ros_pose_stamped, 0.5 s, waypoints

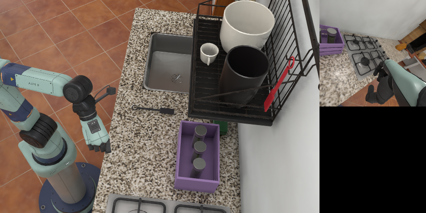R 327 144 286, 0 -1 -100, 98 -17 0, 17, tips 17 24 107, 17 69 108, 6 43 74, -10 40 66, -21 39 60. Camera 824 -57 1329, -40 37 -84, 63 77 4
pose: {position: {x: 0.3269, y: 0.1436, z: 0.2855}, orientation: {x: 0.766, y: 0.643, z: -0.003, w: 0.003}}
gripper: {position: 0.0165}
thumb: {thumb_x: 0.0168, thumb_y: 0.0244, thumb_z: 0.1068}
index: {index_x: 0.0170, index_y: 0.0686, index_z: 0.1079}
middle: {middle_x: 0.0060, middle_y: 0.0434, middle_z: 0.0742}
ring: {ring_x: -0.0098, ring_y: 0.0401, ring_z: 0.0663}
little: {little_x: -0.0215, little_y: 0.0391, little_z: 0.0598}

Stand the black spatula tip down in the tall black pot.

pose: {position: {x: 0.3055, y: 0.2762, z: 0.2283}, orientation: {x: 0.819, y: 0.573, z: -0.003, w: -0.001}}
gripper: {position: 0.0009}
thumb: {thumb_x: 0.0179, thumb_y: 0.0372, thumb_z: 0.1024}
index: {index_x: 0.0194, index_y: 0.0537, index_z: 0.1026}
middle: {middle_x: 0.0060, middle_y: 0.0437, middle_z: 0.0710}
ring: {ring_x: -0.0097, ring_y: 0.0411, ring_z: 0.0637}
little: {little_x: -0.0209, little_y: 0.0390, little_z: 0.0575}
